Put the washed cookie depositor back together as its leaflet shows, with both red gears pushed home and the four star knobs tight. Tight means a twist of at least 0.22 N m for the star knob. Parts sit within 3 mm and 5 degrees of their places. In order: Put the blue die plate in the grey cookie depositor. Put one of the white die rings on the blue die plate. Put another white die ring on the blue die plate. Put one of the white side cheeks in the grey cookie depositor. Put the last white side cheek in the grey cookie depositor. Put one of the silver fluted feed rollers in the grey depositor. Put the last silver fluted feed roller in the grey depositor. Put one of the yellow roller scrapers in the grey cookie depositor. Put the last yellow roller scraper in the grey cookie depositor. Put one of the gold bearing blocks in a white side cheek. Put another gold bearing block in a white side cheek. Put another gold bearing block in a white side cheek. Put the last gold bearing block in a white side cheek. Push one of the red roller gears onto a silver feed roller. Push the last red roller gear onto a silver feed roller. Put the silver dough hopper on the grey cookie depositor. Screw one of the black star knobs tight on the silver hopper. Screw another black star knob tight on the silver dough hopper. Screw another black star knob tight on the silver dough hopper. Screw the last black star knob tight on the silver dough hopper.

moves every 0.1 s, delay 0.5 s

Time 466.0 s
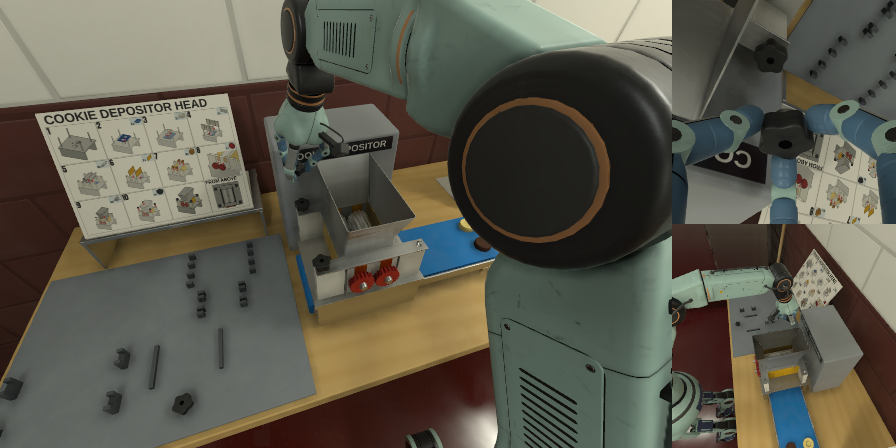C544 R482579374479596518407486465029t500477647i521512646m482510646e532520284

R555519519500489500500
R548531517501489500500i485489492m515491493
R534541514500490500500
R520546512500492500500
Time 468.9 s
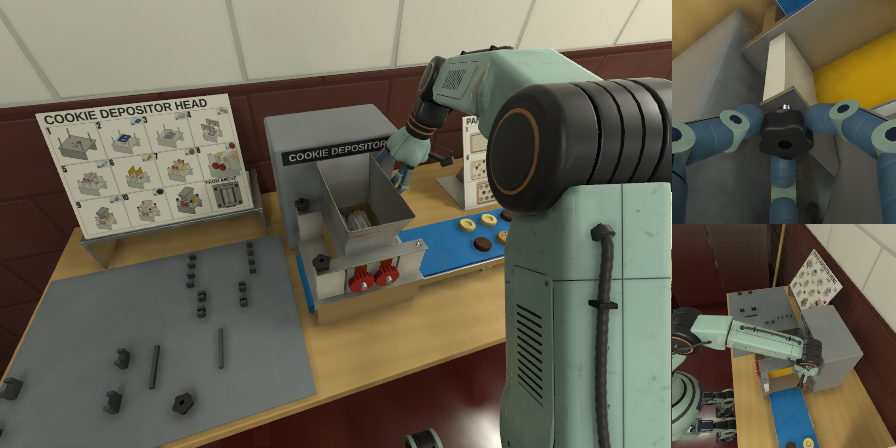C544 R531607392473596508429486431029t500477647i521512646m481510646e547530302

R500492500
R500488500t500511496i490491495m509493496
R500487500m509494496
R500492500
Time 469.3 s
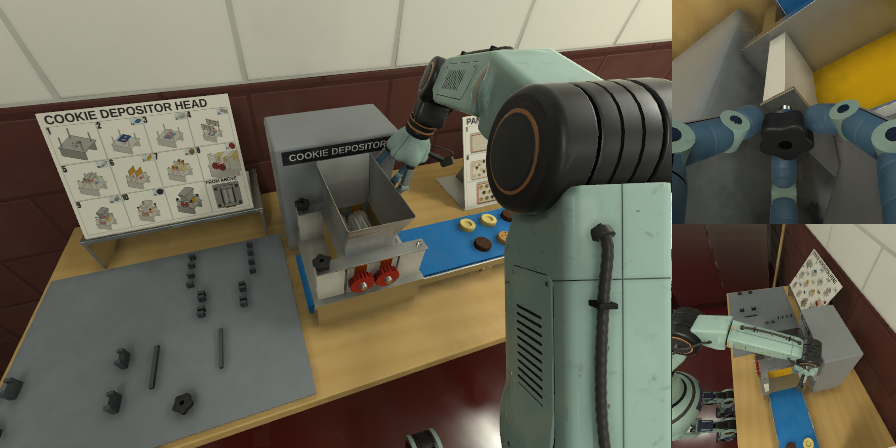C544 R531607392473596508429486431029t500478646i521512646m482511646e547530302

hold
hold
R497504501500499500500
R494509501
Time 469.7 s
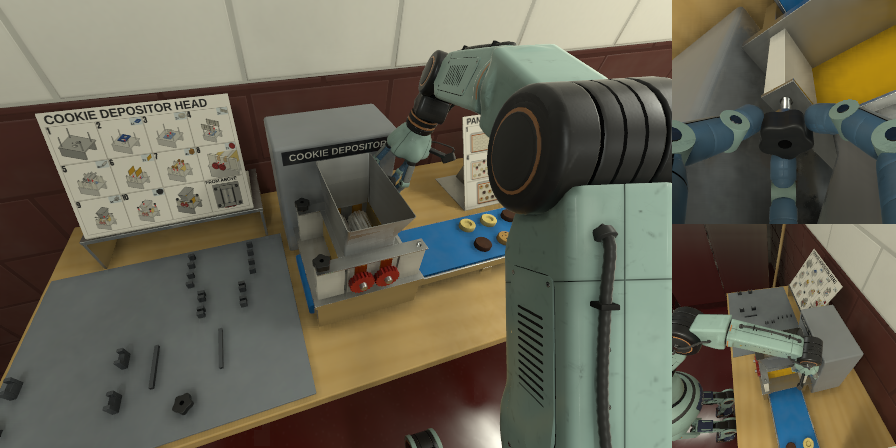C544 R531604392473596508429486431029t500477647i521511646m481510646e547529301

R495509501
R498507500
R500505500
R500503500
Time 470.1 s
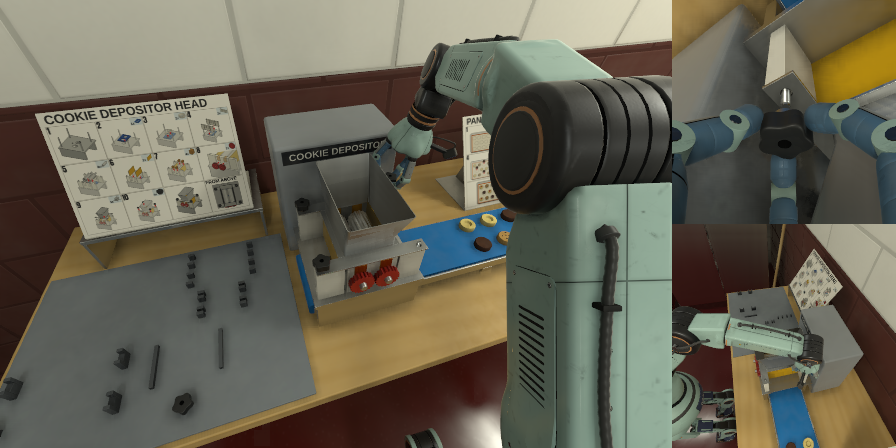C544 R531602392473596508429486431030t500477647i521511646m481510646e547529301

R500503500
R500503500
R500503500
R500503500
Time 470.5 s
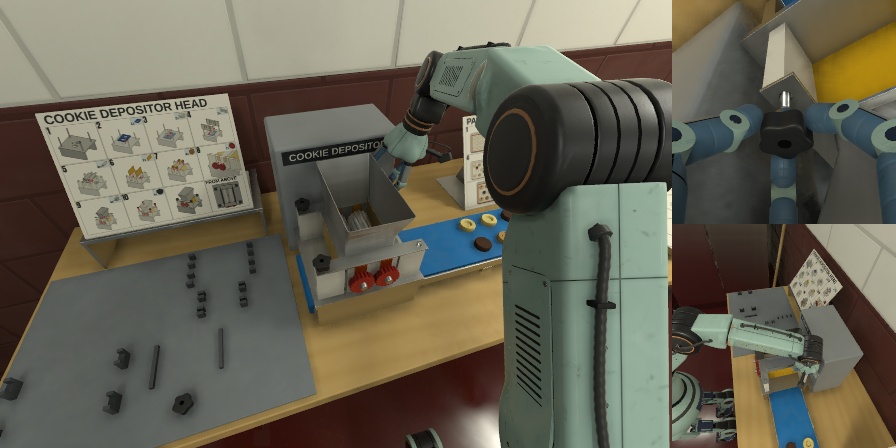C544 R530605393473596508429486431030t500477647i521511646m481510646e546530302

hold
hold
hold
R500501500
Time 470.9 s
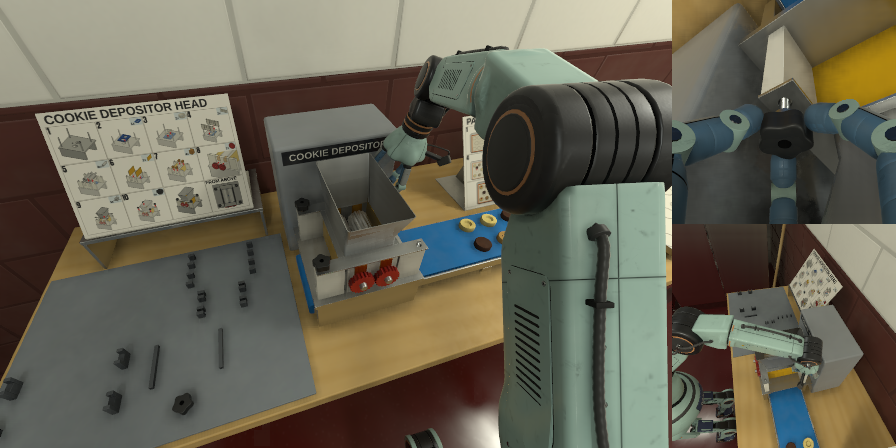C544 R530606393473596508429486431030t500477647i521511646m481510646e546530302

R500502500
R500503500500503500500
R500503499500508500500
R500502499500515500500
R501500499500521501500t500513495m510492496
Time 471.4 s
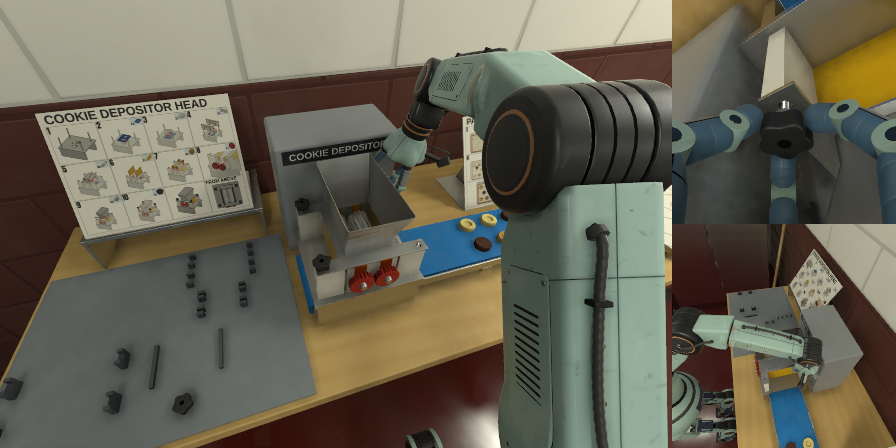C544 R530607393473596508429486431030t500477647i521511646m481510646e546530302

R501500499500523501500
R500500499500521500500t500514494i488491494m512490494
R500500499500513500500t500514494i486489493m514489493
R500500499500505500500t500513494i488491493m512490493
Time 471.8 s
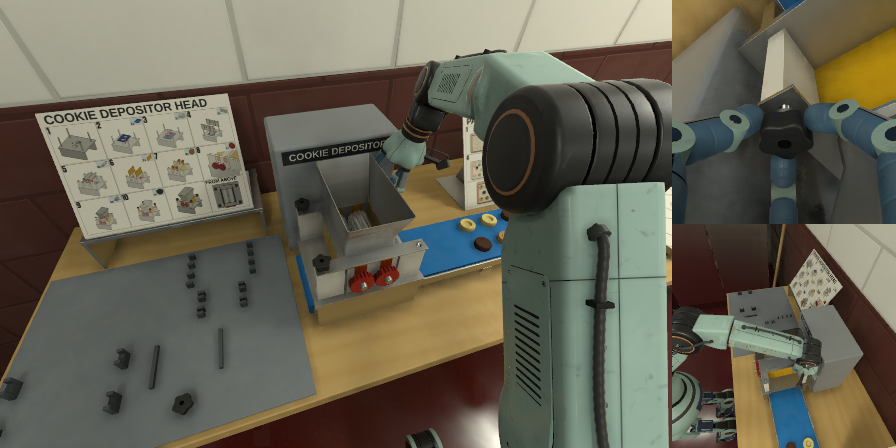C544 R530609393474596509426486434030t500477647i521511646m481511647e546530302

Rt500512495i489492495m510491495
Rt500513495i488491494m512490494
R501500499500498501500t500510496i490493495m510492495
R504503497501488503500t500504499i497497499m504497499
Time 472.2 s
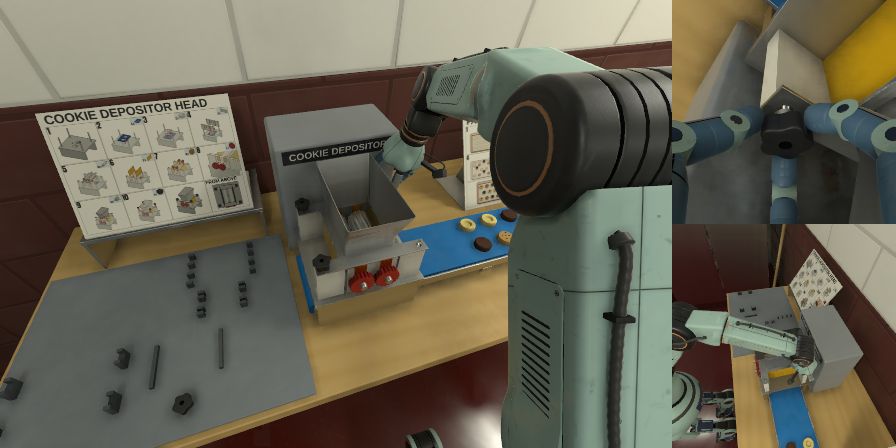C544 R530609393478596517409486461030t500477647i521511646m481511647e545526298

R508507495503479504500t500499500i501500500m499501500
R511509493502484503500t500496500i504500500m499502499
R512510493t500494500i506502500m500502498
R512507495t500484500i515509501m493507497
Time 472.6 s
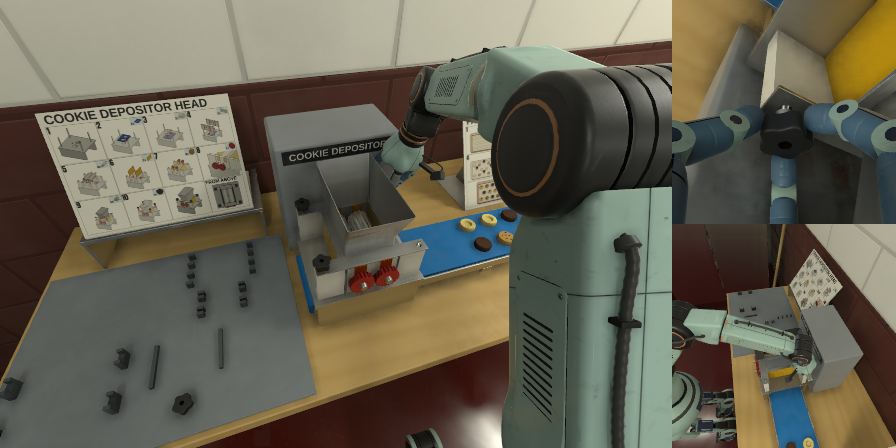C544 R530609393479596519407486465030t500477647i521511646m481511647e545526297

R513503498t500484500m494506496
R516502501m498504496
R517500502m503499497
R516499500i502502500m508494498
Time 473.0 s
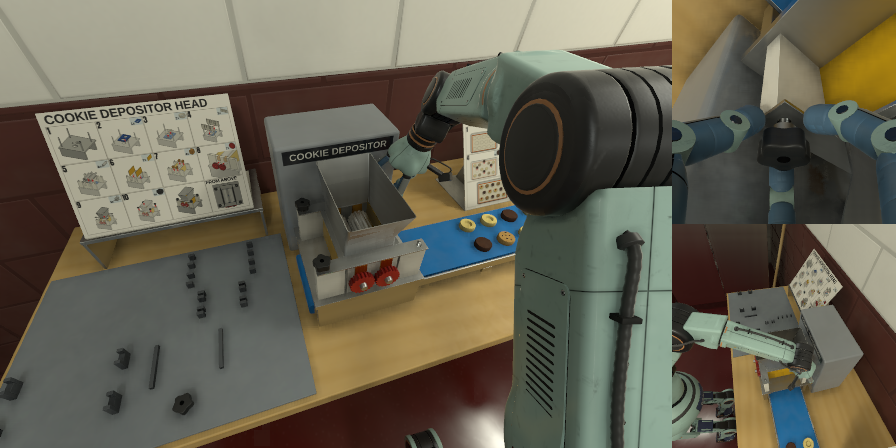C544 R532610391471594516417483447037t500476647i521511646m471514649e547526297

R516498495m512492498
R513498489m517492498
R508498486m520494498
R501499485m518499499
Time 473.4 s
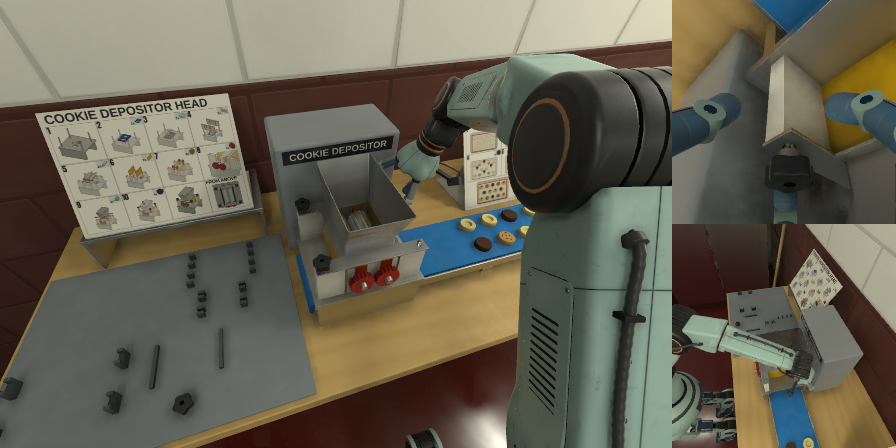C544 R537612390470594516418483446072t500460647i534519647m456528647e549527298

R495500486m513504500
R490500490m506505501
R486501494m501507502
R486500500m496506502
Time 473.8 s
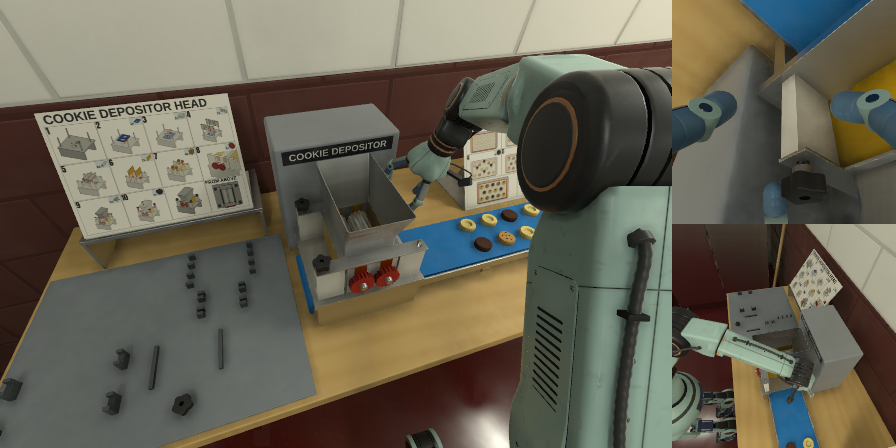C544 R542612389471594516417483447073t500458647i536521647m454519645e551526297

R486501506m493507503
R489501511m490506503
R495501514m488505503
R501501515m487503502
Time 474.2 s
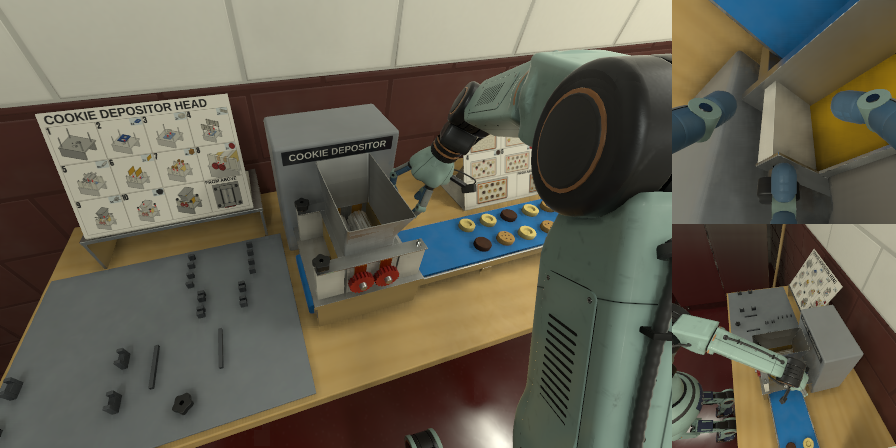C544 R541612384470594516417483446060t500458647i536521647m474516644e550523293

R506501515m486498502
R512500512m487492501
R516499507m493487500
R517498500m500484499
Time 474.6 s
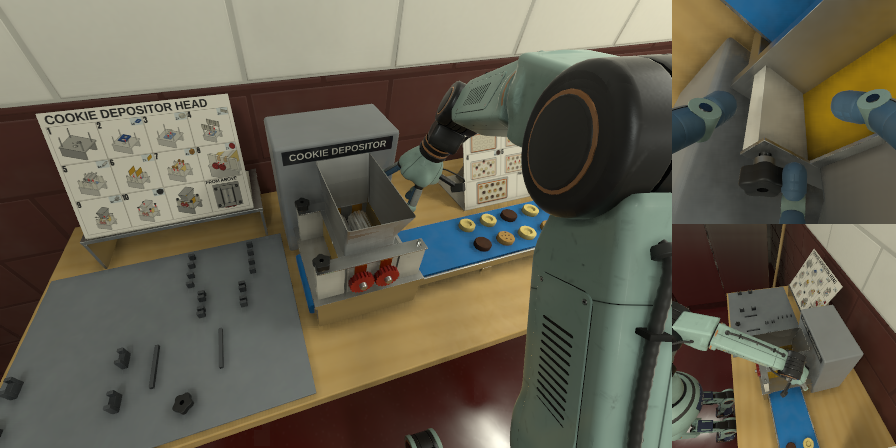C544 R536612385470594516418483446063t500458647i536521647m475524645e548524294

R516498494m509484499
R511498488m514485498
R506498485m517488498
R499499485m514493498
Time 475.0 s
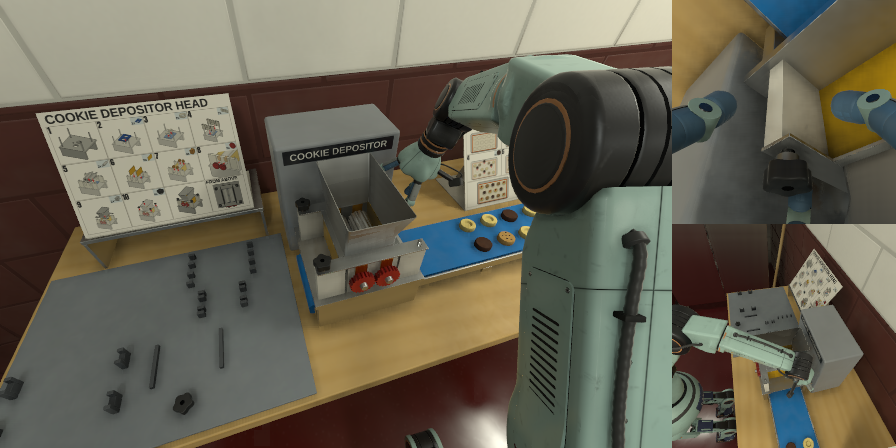C544 R538613390470594515418483445076t500458647i536521647m459537647e549527298

R493500487m512499499
R488501491m507503500
R485501497m503507501
R485502503m499511503
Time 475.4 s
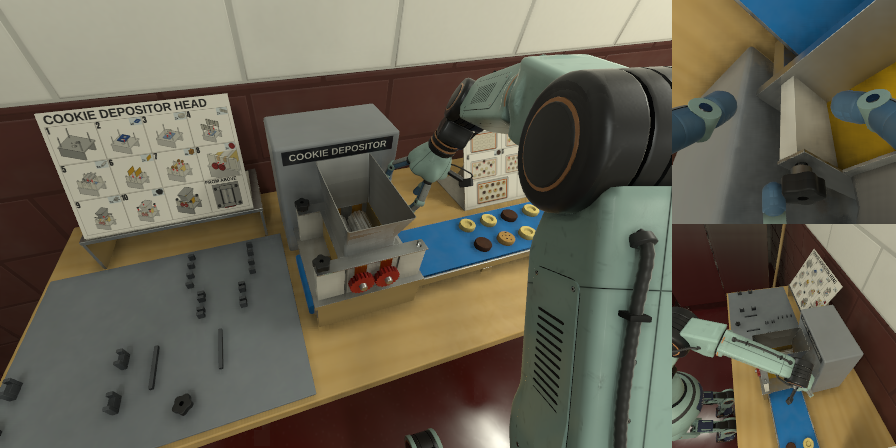C544 R543613389470594516417483446074t500458647i536521647m452518646e551526297

R486503508m493514504
R489504513m486515506
R494505517m480515506
R501504518m476513506
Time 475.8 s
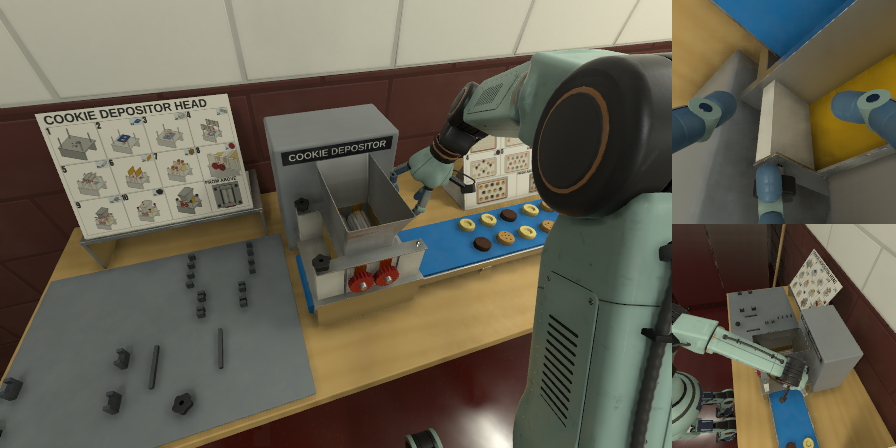C544 R541612384470594516417483446061t500458647i536521647m468506643e549523293

R508502516m476505504
R514501510m481497502
R516499503m490491500
R515498497m500487500
